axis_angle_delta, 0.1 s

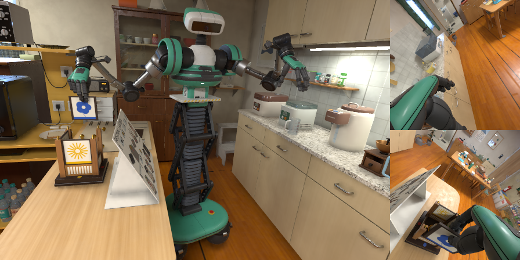R 126 -642 1164, 1 0 -100, 93 -36 1, 0, tips 15 39 124, 23 53 126, 7 54 125, -11 43 56, -22 42 51. L 535 167 1268, 0 0 -100, -100 0 0, 96, tips 15 12 123, 21 -106 124, 4 -106 125, -13 -107 122, -28 -104 102. Base. Camera 1201 -677 1367, -83 46 -32, 47 88 6

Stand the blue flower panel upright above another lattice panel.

right position: 3.4 -0.8 0.0; rotation: -0.04 -0.15 0.99 4.6; gripper: 0.0; thumb: 0.1 1.4 -0.5; index: -0.2 -0.8 -0.3; middle: -0.1 -0.6 -0.3; ring: 0.0 0.0 0.0; little: 0.0 0.0 0.0
left position: -0.1 0.0 0.0
base: 0.0 0.0 0.0
